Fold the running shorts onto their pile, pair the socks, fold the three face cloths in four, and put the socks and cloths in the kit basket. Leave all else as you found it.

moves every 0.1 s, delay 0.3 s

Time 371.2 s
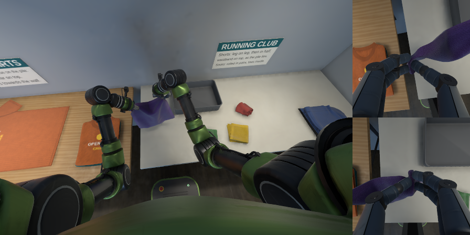C561 R478659376496593537598496519001t500493642i512510646m488511646e533644288 L435661356495591540598511486000t500508643i512491645m488491645e437651262

hold
hold
hold
hold
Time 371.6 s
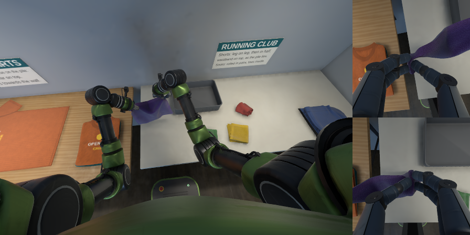C561 R478659376496593537598496519001t500493642i512510646m488511646e533644288 L435661356495591540598511486000t500508643i512491645m488491645e437651262

hold
hold
hold
hold
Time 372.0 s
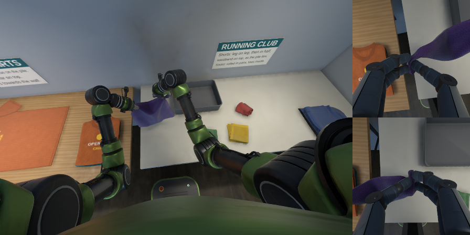C561 R478659376496593537598496519001t500493642i512510646m488511646e533644288 L435661356495591540598511486000t500508643i512491645m488491645e437651262

hold
hold
hold
R506501499 L503501502501503501500
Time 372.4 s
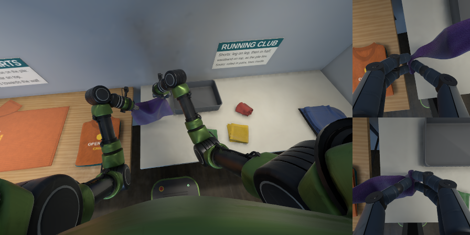C561 R478659376496593537598496519001t500493642i512510646m488511646e533644288 L435661356495591540598511486000t500508643i512491645m488491645e437651262

R511503499500499500500 L505502506502505503500
R518506498500498499500 L508504510503509505500
R523508498500498499500 L511505513504511506500
R525509498500498499500 L513507514505513507500
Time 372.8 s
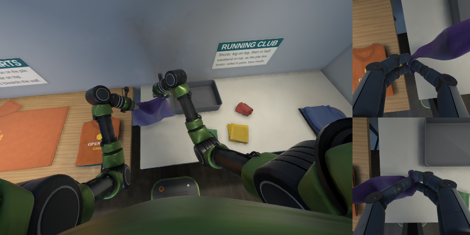C561 R479660376496593538598496519001t500493642i512510646m488511646e533644288 L435661356495591541598512484000t500508643i512491645m488491645e437651263

R526509499500498499500 L514507515505513507500
R526510499500497499500 L514508514505513508500
R527511499 L514509513505513508500
R526511500500498499500 L516511512505513508500t500491496
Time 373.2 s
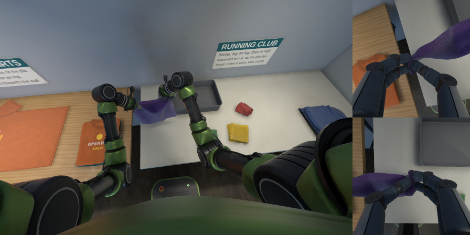C561 R486663376496593537597495522001t500493642i512510646m488511646e536646286 L439663361495589546594520472000t500508643i512491645m488491645e437650265

R525511500500498499500 L517511512504513508500
R524511501500498499500 L516511510504512508500
R521510501 L515510508504510507500m500508497
R517508501500499499500 L512509506503508506500
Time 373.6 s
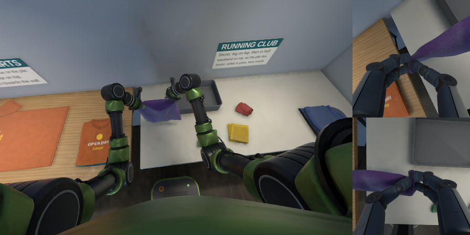C561 R496667376496593537597494525001t500493642i512510646m488511646e540647284 L444667367494585552586531459000t500507642i512491645m488491645e439650266

R512506500 L509506504502506504500t500491496
R507504499 L505503502
L502501500501502501500
hold
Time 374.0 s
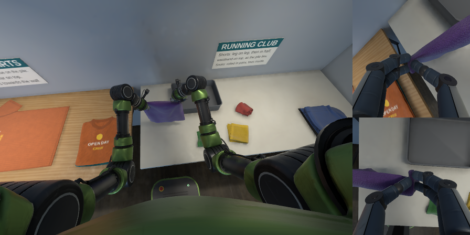C561 R503670376496593537596494526001t500492642i512510646m488511646e543648282 L449671370494582556577540451000t500507642i512491645m488492645e441650267

hold
hold
hold
hold
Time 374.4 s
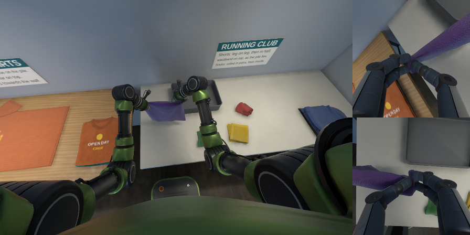C561 R504671376496593537596493527001t500492642i512510646m488510646e543648282 L450671371494582557575542449000t500507642i512491645m488492645e441650267

R500498499
hold
hold
hold
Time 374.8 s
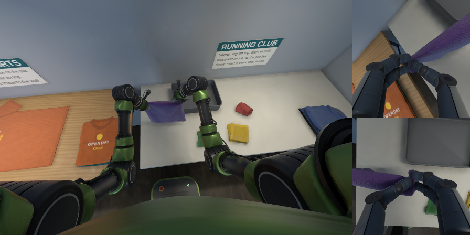C561 R504671376496593537596493527001t500492642i512510646m488510646e543648282 L450671371494582557575541449000t500507642i512491645m488492645e441650267

hold
hold
hold
hold
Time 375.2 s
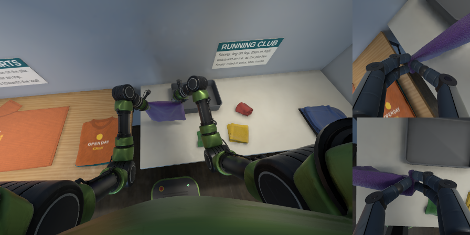C561 R504671376496593537596493527001t500492642i512510646m488510646e543648282 L450671371494582557575541449000t500507642i512491645m488492645e441650267

hold
hold
hold
hold
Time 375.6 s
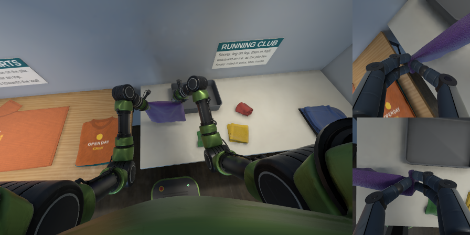C561 R504671376496593537596493527001t500492642i512510646m488510646e543648282 L450671371494582557575541449000t500507642i512491645m488492645e441650267

hold
hold
hold
hold
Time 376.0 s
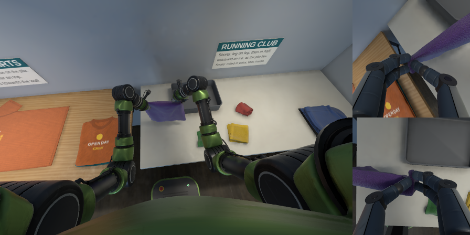C561 R504671376496593537596493527001t500492642i512510646m488510646e543648282 L450671371494582557575541449000t500507642i512491645m488492645e441650267

hold
R500504494501499500500 L501503494499499500500
R501508488 L501507489
R502514481 L502513482498499500500
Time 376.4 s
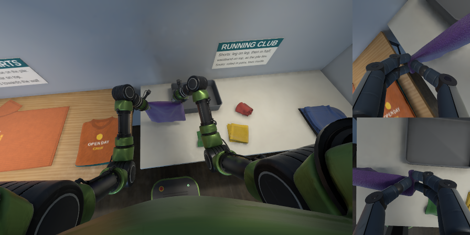C561 R504671376496593537596493527001t500492642i512510646m488510646e543648282 L450671371494582557575541449000t500507642i512491645m488492645e441650267

R502516477500498500500 L503516477497500500500
R503518474 L503518474497500500500
R503519473500498500500 L503518473497500500500
R503519472 L503518473497501500500
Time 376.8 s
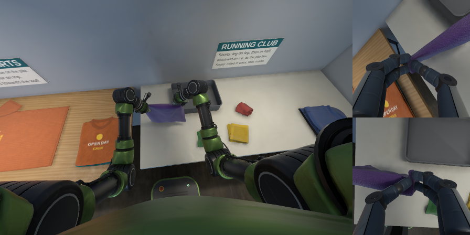C561 R504675372496593538596493527001t500492642i512510646m488510646e544650278 L450675367493583556576540449000t500507642i512491645m488492645e441651264

R503518472500498499500 L504517473497501500500
R504517472 L504517472497501500500
R504517472 L504517472497501500500
R504517472500499500500 L503517472497502500500
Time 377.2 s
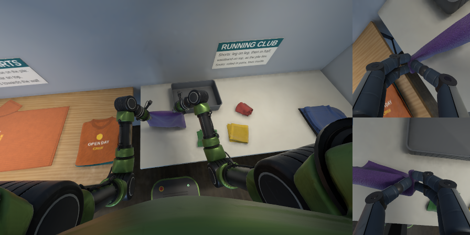C561 R505681363495593538595493530000t500492642i512510646m488510646e546652269 L451681357494585552576538447000t500507642i512491645m488492645e441653256

R503518472 L503517472497502500500
R503519473500498499500i500491496 L503518473497502501500
R503520473 L504520474497501501500
R503520474 L503521475497501500500
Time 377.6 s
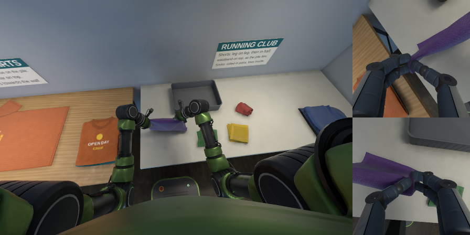C561 R506688353495593538595492531000t500492642i512510646m488510646e549654258 L452688348494587549575537444000t500507643i512491645m488492645e442654247

R503521475500499500500 L503521475497501500500
R503521476 L503521475497501500500
R503521476500499500500 L503522475497501500500
R503522476500499500500 L503522476497501500500
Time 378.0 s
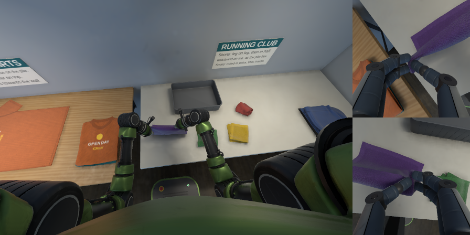C561 R507695344496593537594491533000t500492642i512509645m488510646e552654249 L453695339495588546574535442000t500507643i512491645m488492645e441654239

R503522476 L503523477497501500500
R503521478500499499500 L503521479498501500500
R502518481 L502519482498501500500
R502515486 L501515485
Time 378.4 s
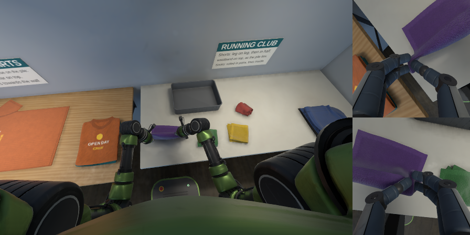C561 R508703336495593537594491534000t500492642i512509645m488510646e555653241 L454703330495590543573533440000t500507643i512491645m488492645e441654232

R501511489500499500500 L501511489
R501507493 L501506493499500500500
L501503496
hold
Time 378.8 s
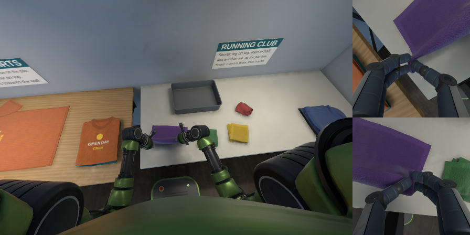C561 R509710330496593537593490534000t500492642i512509645m488510646e557652235 L455710325495591541572531438000t500507643i512491645m488492645e441653227

hold
hold
R501501502500501500500 L500501504500501501500
R501503505 L499502510500502501500
R501506509500502501500 L499504517500503502500
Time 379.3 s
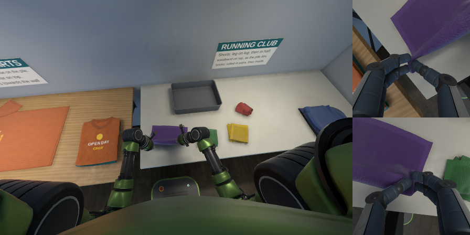C561 R509711329495593537593490535000t500492642i512509645m488510646e558652234 L455711323495591540572531438000t500507643i512491645m488492645e441653225

R502507512500503501500 L499506522500504502500
R502509513500503501500 L499508525500504502500i500509496
R502510514500503501500 L499508526500504501500
R502510515500503501500 L499509525500504501500
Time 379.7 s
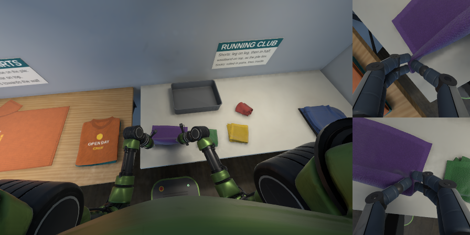C561 R509712331496593537594491534000t500492642i512509645m488510646e557652235 L455712327495591540571532437000t500507643i512491645m488492645e441653229

R502510516 L500509524500504501500
R502510517499502501500 L501510524499503501500
R501510518 L502510524498503501500
R501511518498502500500t500509496 L502511524498503502500
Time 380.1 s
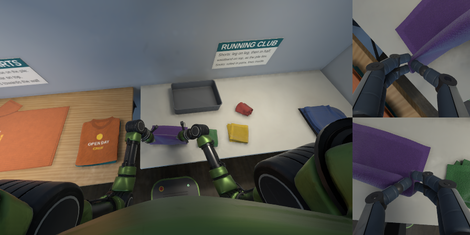C561 R510716337496593537595492530000t500492642i512509645m488510646e555653239 L455716337496591540566533433000t500507643i512491645m488492645e441654239

R501512518498502500500i500497499 L502511523498503502500
R501513518498502500500m500490496 L501513522498503501500
R502513518498502501500 L501513522498503501500
R501514517497501500500 L501515521497502501500
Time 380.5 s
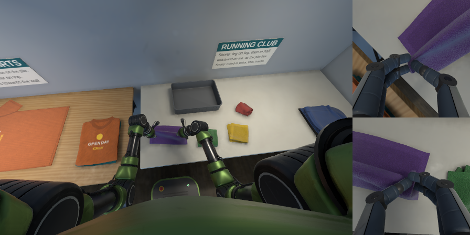C561 R510720343496593536596493528000t500493642i512503643m488510646e553654245 L455720346495592538563533429000t500507643i512491645m488492645e442653249

R501515516496501500500 L501516520497502500500
R501515514496502500500i500497499 L501516517496502500500
R501514513497502500500 L501515515496502500500
R501511510498501500500 L501511511
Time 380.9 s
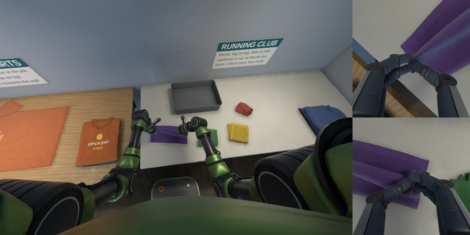C561 R511725350496595532596495526000t500493642i512503643m488510646e551654253 L456725354495593535560531426000t500508643i512491645m488492645e443652260

R501508507498501500500 L500508507498501500500
R500505503 L500505503
hold
hold
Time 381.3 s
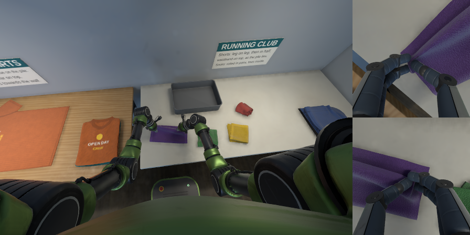C561 R511730354497596529597496525000t500493642i512502643m488510646e549653260 L456731358496595531559528424000t500508643i512491645m488492645e443649270

R500499499
hold
Rt500508497i500498499m500491496 L500499500i500508497m500507497
R501501503t500506498i500499500m500492497 L500501502502500500500t500492497i500507497m500506497
R501503507501500500500t500505498i500500501 L500503503503499500500t500493498i500506498m500505498
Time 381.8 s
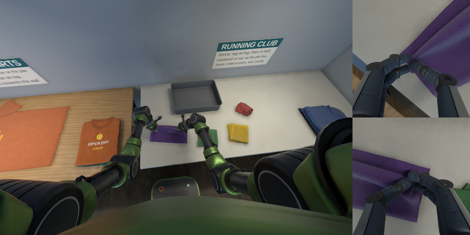C561 R511731355497596528597496524000t500493642i512502643m488510646e549653263 L456732359496595531558527423000t500508643i512491645m488492645e443648273

R501504507t500502499i500502501m500494498 L500503503503499500500t500496499i500504499m500503499
R501503505t500495501i500508502m500501499 L500502503t500504501i500498500m500497500
Rt500491503i500512503m500504501 L500500502t500509502i500494501m500493501
R502499501t500491503i500512503m500505501 L500499501t500509502
Rt500489502i500513502m500508501 L500499501t500510502i500491501m500492501
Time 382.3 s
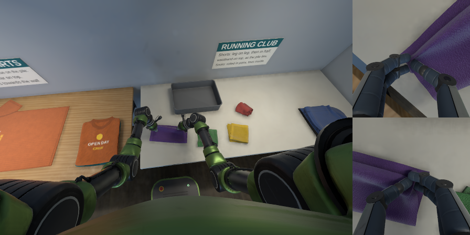C561 R511732357497596528597496524000t500493643i512503644m488511646e548653264 L456732360496594533559529425000t500507643i512491646m488491645e443648273

Rt500494501i500507501m500506500 Lt500506501i500495500
R501499500t500494500i500506500m500506500 Lt500506500i500494500m500494500
Rt500497500m500503500 L500499500t500504500i500496500m500496500
Ri500502500
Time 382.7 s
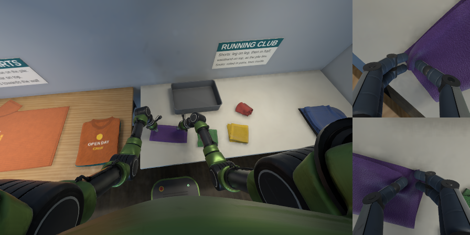C561 R512733358497596529597496524015t500483646i512515647m488515647e548653265 L456733361496594534559529425015t500517645i512485647m488485646e443647274

R500499499t500497500i500503500m500503500 Lt500504500i500496500m500496500
Rt500497500i500503500m500503500
R500498499 L500498499i500497500
hold
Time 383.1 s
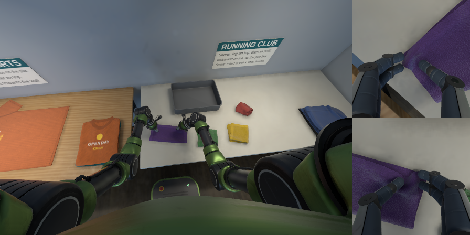C561 R512733358497596529597496524026t500478646i512521647m488521647e548653265 L456733362496594534559529425026t500522645i512479647m488479646e443647274

Rt500497500i500503500m500504500 Lt500502500i500497500m500497500
Rt500497500i500503500 L500499499t500502500
R500497498500500501500t500497500i500503500 L500497499t500504500i500497500m500496500
R499493497499501501500t500496500i500505500m500504500 L499493498501499499500
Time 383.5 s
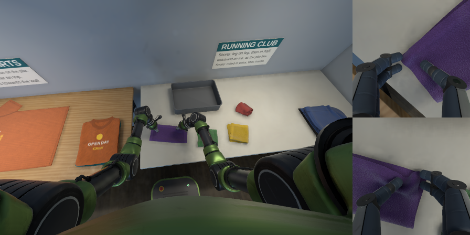C561 R512732358497596529597496524031t500475646i512524647m488523647e548653265 L456732362496594534559529425032t500525645i512476647m488476646e443647274

R497488496498502501500i500503500 L497488497501498499500t500503500i500497500m500497500
R494482494497504500500t500495500i500505500m500506500 L495482495500496499500
R493478493496505501500t500497500i500503500m500503500 L495479494500495498500t500502500i500498500m500498500
R493478493496505501500t500495500i500505500m500505500 L495479493500495498500
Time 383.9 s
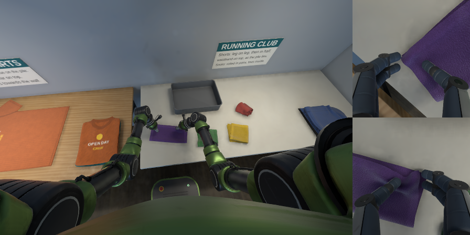C561 R512732358496596528597497524039t500472646i512527647m488527647e548653265 L456731362496594534559529425039t500529645i512473647m488472646e443648273

R494481493496505501500m500503500 L495481495501495498500i500499500
R495485494496504500500t500496500i500504500m500504500 L496484496
R496488496497503500500 L497488497500497499500
L498492497
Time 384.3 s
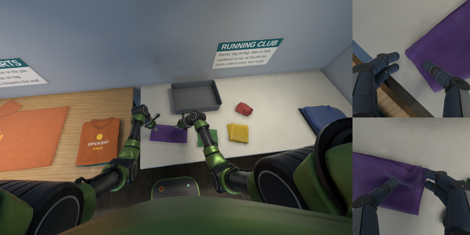C561 R510725356497597524598499519048t500467646i512532647m488532647e548653263 L455725360496594534564528428043t500531645i512471647m488470646e442649269

hold
L500499498
R500499499
hold
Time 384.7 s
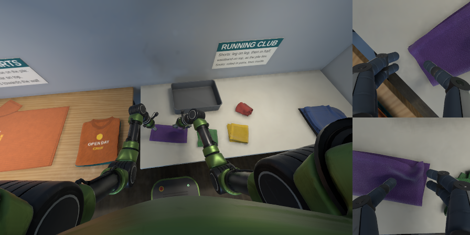C561 R508720354498598521599499515055t500463646i512535647m488535647e548653263 L453720359496594534567528431044t500531645i512470647m488470646e442650267

R501499499 Lt500502500i500498500m500498500
R504498498 L502499499500499499500
R507496498t500501500i500499500m500499500 L504499498499497499500t500504500i500496500m500496500
R513495497500501500500 L507499497499494498500
R517493497501502501500 L510499496498493497500t500504500i500496500m500496500
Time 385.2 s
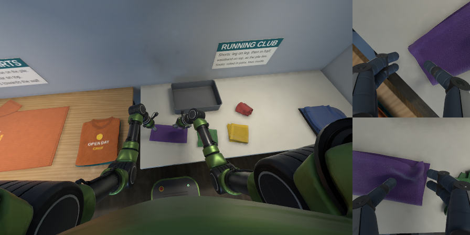C561 R508720354498598521599499515055t500463646i512535647m488536647e548653262 L453720359496594534567528431046t500532645i512469647m488469646e442650266

R521493497 L512500495497491496500t500503500i500496500m500496500
R524492496501502501500 L514499495497490496500t500504500i500496500m500496500
R528492496500502500500 L516500494496489496500t500504500i500496500m500496500
R531491495500503500500t500501500i500499500m500499500 L519500493496487496500t500504500i500496500m500496500
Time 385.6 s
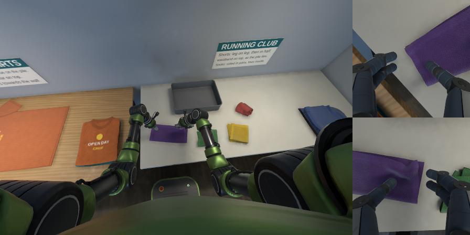C561 R512719354497598521599500514054t500464646i512535647m488535647e549653260 L455720358497595532572525435052t500536645i512466647m488466646e442650266

R535491495501503500500 L521499493495486496500t500503500i500496500m500496500
R537492494501504500500 L523499492495485495500t500503500i500496500
R537492495501504501500 L525501491494484495500m500498500
R536492495501504501500t500501500i500499500m500499500 L526504490493483495500t500502500m500498500
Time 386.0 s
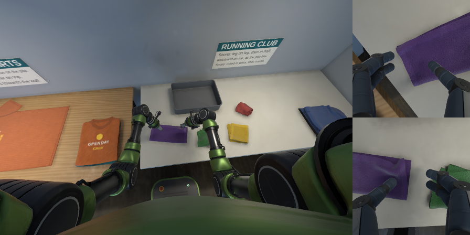C561 R523716352497598522599501511053t500464646i512534647m488535647e551654257 L462720356497596527582518446062t500540645i512461647m488461646e443650266

R535493495501504501500 L527507491493483496500
R534493495501504500500 L527510491493483496500i500499500m500498500
R535494495500504500500 L527513491492483497500t500501500
R536494494500504500500 L525516491492484497500
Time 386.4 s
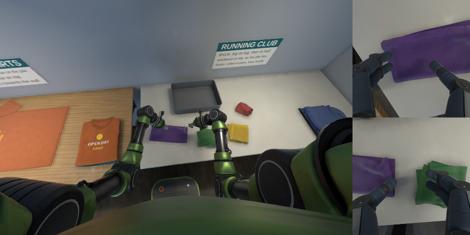C561 R536713351496597523600502506052t500465646i512534647m488534647e551654253 L471721353498598518592509463067t500543645i512458647m488459646e444650265

R538495494500505501500 L521518493493486497500
R538496494500505501500 L515520495494488498500
R535498493500504501500 L509521497495491499500
R532499494500503500500 L505521499496494500500
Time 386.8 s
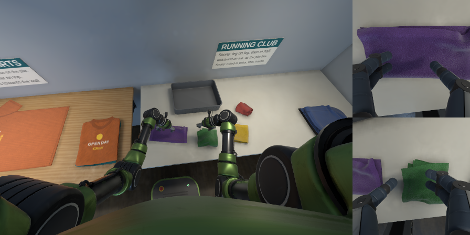C561 R549711349497597524600503501051t500465646i512534647m488534647e551654252 L480726350498600508598503482069t500544645i512458647m488457646e447650266

R525500495500503500500 L502519499497496501500
R519499496 L500515499498498502500
R511499497 L500509499
hold
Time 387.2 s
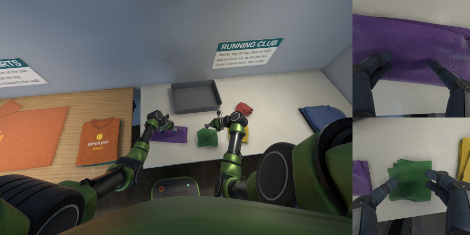C561 R561710347497597524600505496051t500465646i512534647m488534647e551654252 L483734349499600501600501492069t500544645i512458647m488457646e448649270

hold
hold
hold
hold
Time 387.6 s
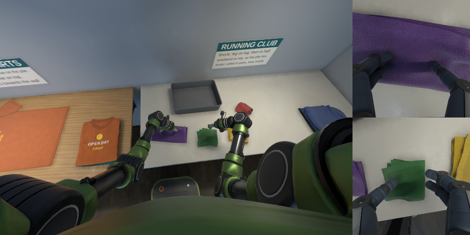C561 R565710347497597524600505495051t500465646i512534647m488534647e551654253 L484737350497600500600503494069t500543645i512457647m488457646e449648273

Lm500501501
R499499500 Lt500501501
hold
hold
R500500500 Lt500502500m500501500
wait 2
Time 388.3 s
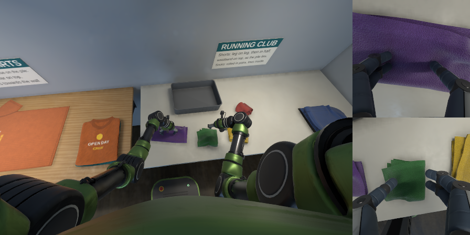C561 R565710347497597524600504495051t500465646i512534647m488534647e552654253 L484737350498600500600502494069t500543646i512457647m488457647e449648273

Lt500501500
Lt500493500i500505500m500505500
Lt500485498i500511499m500511499
Lt500481497i500515498m500514498
Lt500483497i500514498m500514498
R499499499 Lt500490499i500510499
Lt500496501i500506500m500506500
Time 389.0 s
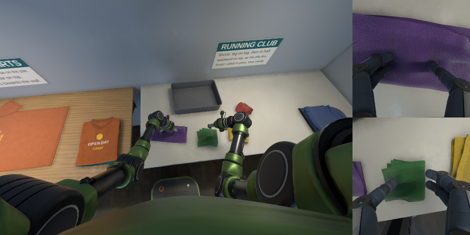C561 R565710347497597524600504495051t500465646i512534647m488534647e552654253 L484737350498600500600502494056t500536645i512463646m488463646e449648273

Lt500500502i500503501
Lt500503501i500499501m500499501
Lt500509501i500493501m500494501
Lt500513502i500490501m500490501
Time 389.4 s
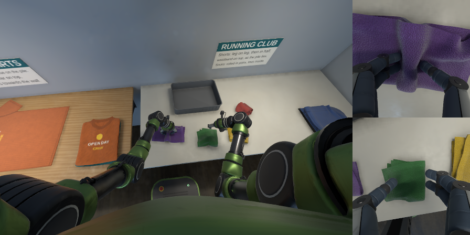C561 R565710347497597524600504495051t500465646i512534647m488534647e552654253 L484737349497600500600503494033t500524643i512474645m488474645e449648273

Lt500513502i500490501m500490501
Lt500512502i500491501m500491501
Lt500510501i500493501m500494501
Lt500508501m500495501
Lt500503500i500498500m500498500
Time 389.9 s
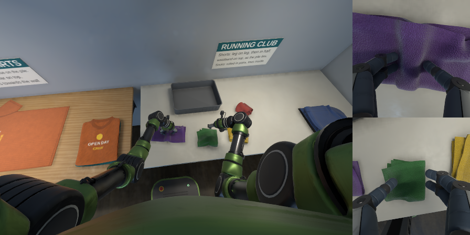C561 R565710347497597524600504495051t500465646i512534647m488534647e552654253 L484737350497600500600503494048t500532645i512467646m488467646e449648273

Lt500491499i500507499m500506499
Lt500479496i500516498m500516498
Lt500469491i500524495m500524495
Lt500472490i500523494m500523494
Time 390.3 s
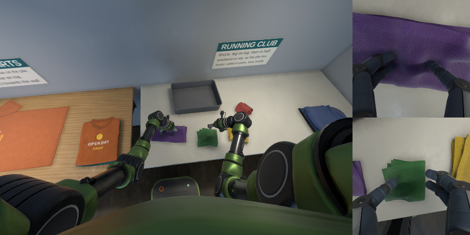C561 R565710347497597524600504495051t500465646i512534647m488534647e552654253 L484737350498600500600502494060t500539645i512462647m488462647e449648273

Lt500484495i500516496m500516496
Lt500498502i500506500m500506500
Lt500502504i500502502m500502502
Lt500506504i500498502m500498502
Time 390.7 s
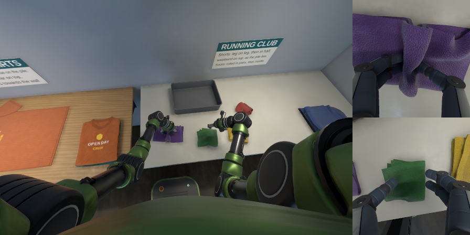C561 R565710347497597524600504495051t500465646i512534647m488534647e552654253 L484737349497600500600503494013t500512638i512482643m488482643e449648273

Lt500513504i500491502m500492502
Lt500518504i500487502m500487502
Lt500517503i500487502m500487502
Lt500514503i500488502m500488502
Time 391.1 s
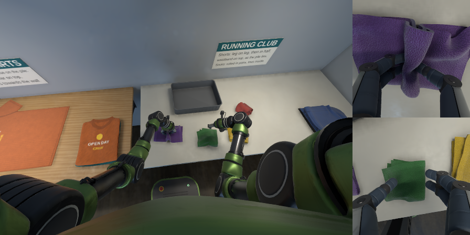C561 R565710347497597524600504495051t500465646i512534647m488534647e552654253 L484737349497600500600503494011t500512641i512484644m488483644e449648273

Lt500511502i500491501m500491501
Lt500509502i500493501m500493501
Lt500504501i500497501m500497501
Lt500490498i500508499m500508499
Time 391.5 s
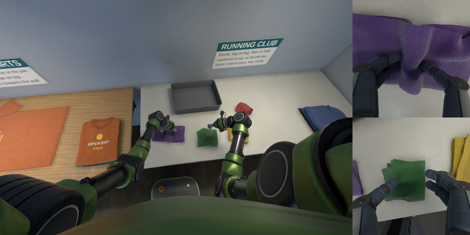C561 R565710347497597524600504495051t500465646i512534647m488534647e552654253 L484737350497600500600503494039t500528645i512472646m488472646e449648273

Lt500477493i500519496m500519496
Lt500467487i500527492m500527492
Lt500474489i500522493m500522493
Lt500489496i500512497m500512497
